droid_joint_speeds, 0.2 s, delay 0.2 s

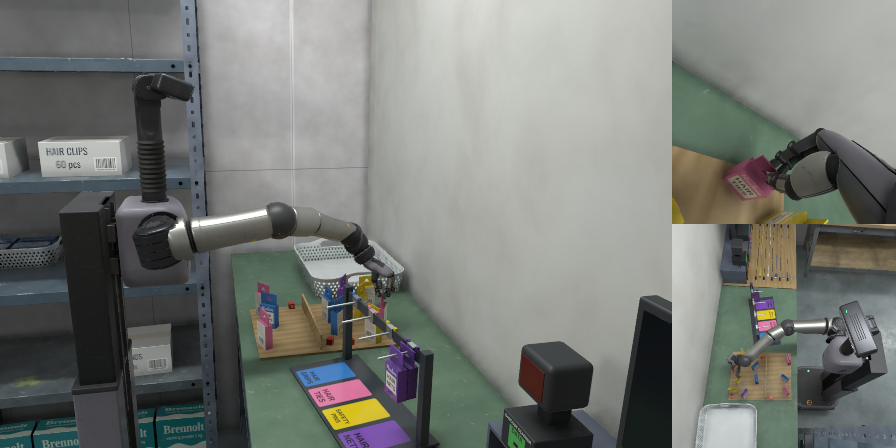R joints 102 -2 50 51 -94 -60 87, 664 3 113, 0 0 -100, 89 -46 0, 3, tips 13 31 104, 20 46 106, 5 47 105, -9 34 55. Torso joints 822. Base. Camera 205 -1436 721, 21 94 -26, 98 -21 1

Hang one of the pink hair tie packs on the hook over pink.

[0.11, 0.03, 0.04, 0.05, 0.06, -0.07, -0.06, 1.00, 0.000, 0.018, -0.007, -0.003, -0.008, -0.003, 0.000, 0.003, -0.003, 0.000, 0.000, 0.000, 0.000, 0.000, 0.000, 0.00]
